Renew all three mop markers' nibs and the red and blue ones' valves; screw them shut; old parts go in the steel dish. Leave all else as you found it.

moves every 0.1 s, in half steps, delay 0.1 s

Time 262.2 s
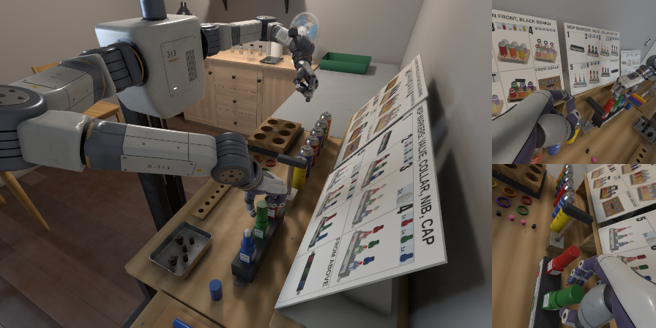C537 R506610357497600496574505567036t515521624i524572625m506572625r490540566l479539560e415538327 L537576451444564448432500573000t533422595i528390621m505460564r491462559l478463555e520542572

R501500502502378499500e589516516
R500500500500376500500
R500500500500374500500
R500502500498376501500e603502536
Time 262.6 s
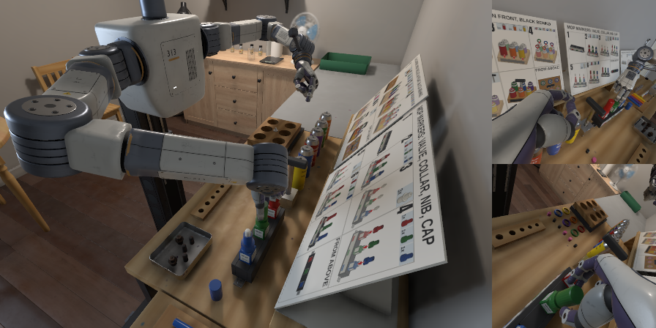C537 R507610357501600496506504600036t515521624i524572625m506572625r490540566l479539560e430542330 L537576451444564448432500574000t533422595i528390621m505460564r491462559l478463555e520542572

R500500500498374501500
R499500498497378502500t500504500i500496500m500496500
R499500498497392502500e563494534
R500500497498414501500t499504500i500496500m500496500
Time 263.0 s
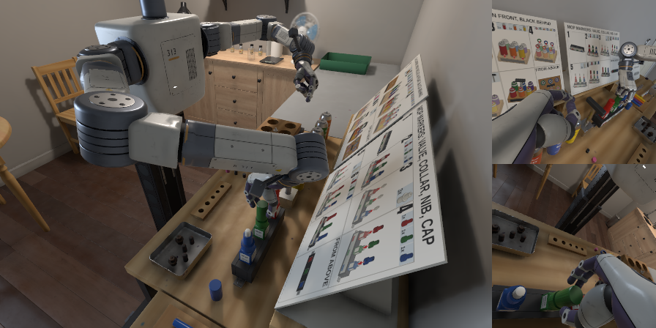C537 R507610358504600499430503572034t516522624i524571625m506571625r490540566l479539560e448543336 L537576451444564448432500574000t533422595i528390621m505460564r491462559l478463555e520542572

R500500497497446500500t499504500i500496500m500496500
Ri500496500m500496500
Rt500504500i500496500m500496500
Rt500499500i499500500m500496500
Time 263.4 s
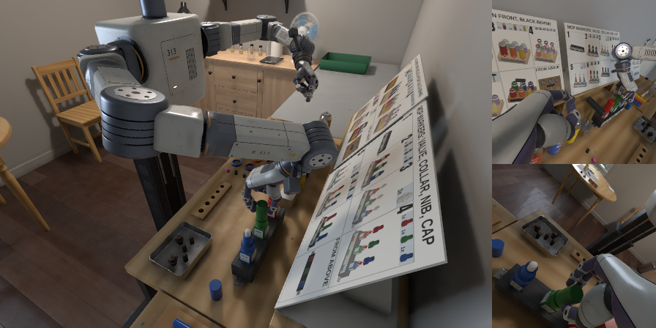C537 R507610358504600500408504538024t515526624i524566625m506566625r490540566l479539560e453542340 L537576452444564448432500574000t533422595i528390621m505460564r491462559l478463555e520542572

Rm501495500
Rt501506499i499497500m500499500
Rt501513497i500494499m500498498r500500497l500500498
Rt501510498i500496499m500499499l501500497
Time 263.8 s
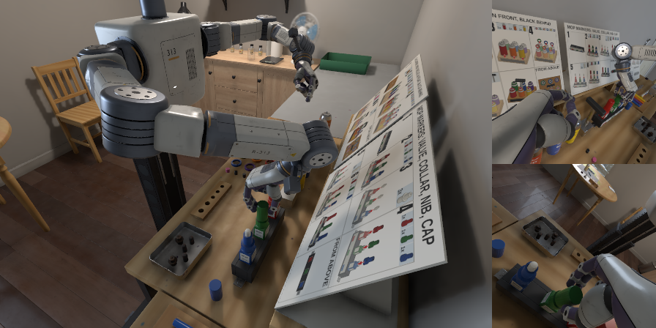C537 R507610357504600499408504538023t515525624i523565625m506563626r490540566l479539560e453542340 L537576451444564448432500574000t533422595i528390621m505460564r491462559l478463555e520542572

R500500500500514500500t501510498i499495499m500497499r500500497
R500500500500538500500t501511497i499494498m500495498r500500497l501501497e487500492 Le500502500
R500500500500568500500
R500500500500592500500t501513497i499492498m500494498r500500497l500500498e455502473
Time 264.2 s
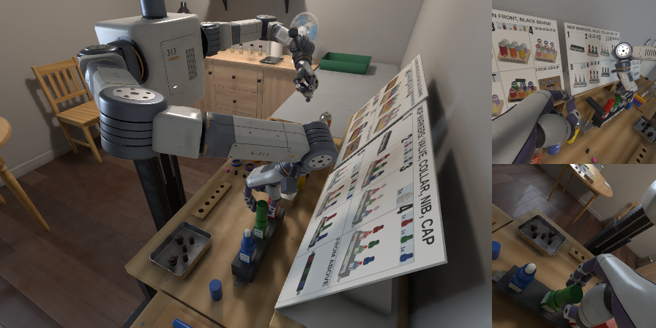C537 R507610358504600499412504547021t515528624i524565626m506564625r490540562l479539556e452542339 L537576451444564448432500574000t533422595i528390621m505460564r491462559l478463555e520542572

R499500498500608500500t501514497m500493498r500500497l500500498
R499500498500614500500t502515496i499492498m499493497l500500498
R497500500502614499500t502517495i499491497m499492497r499501498l500501498e413500463
R498500501502614499500
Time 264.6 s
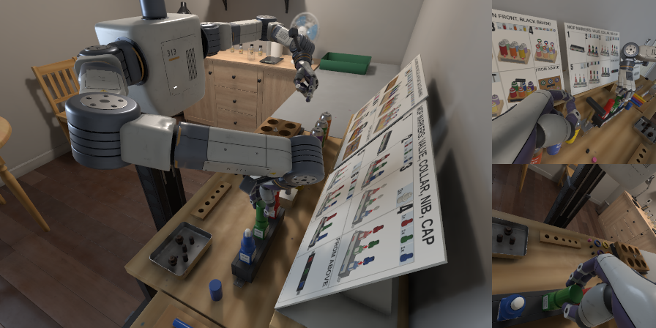C537 R507610357502600496460504592021t515528624i524564625m506563625r491540558l479540553e442543333 L537576451444564448432500573000t533422595i528390621m505460564r491462559l478463555e520542572

R500500500502614499500r500501499l500501499
R500500500500614497500t503517495r500501499l500501499e406486477 Le500502500
R500500500500612497500
R498500501499604498500
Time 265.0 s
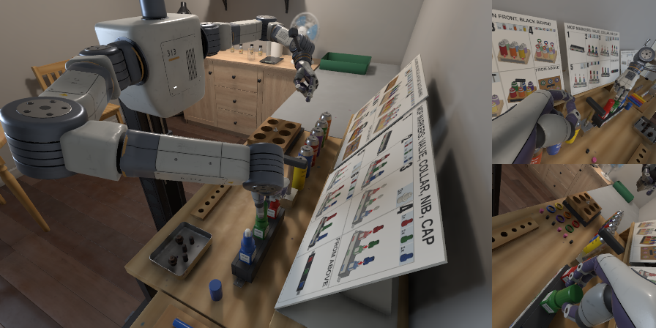C537 R507610357499600496535504594020t515528624i524564625m506563625r490541557l478541552e424542328 L537576451444564448432500573000t533422595i528390621m505460564r491462559l478463555e520542572

R498500501500596497500r500501499l500501499e446468496
R501500502500584497500
R501500502500574497500
R500500500500570500500e492464503
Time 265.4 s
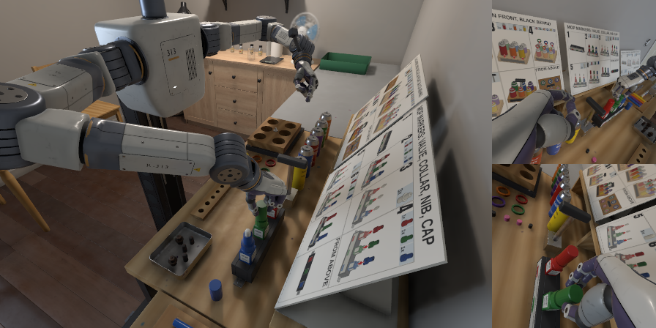C537 R507611357497600498588503548020t515528624i524564625m506563625r490543556l478542551e412535327 L537576451444564448432500573000t533422595i528390621m505460564r491462559l478463555e520542572

R498500501501570502500
R498500501500570500500
R501500502500572500500
R502500499500580500500
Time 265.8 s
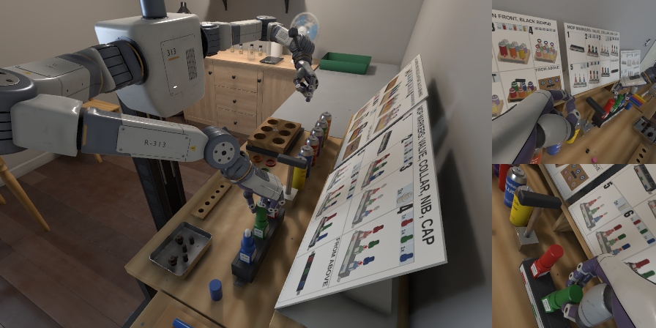C537 R506611358496600499599504510020t515528624i524564625m506563625r490543556l478542551e412531327 L537576451444564448432500574000t533422595i528390621m505460564r491462559l478463555e520542572

R502500499500590500500e538508503
R502500499500598500500
R500500500498606501500e582500513
R501500502498614501500
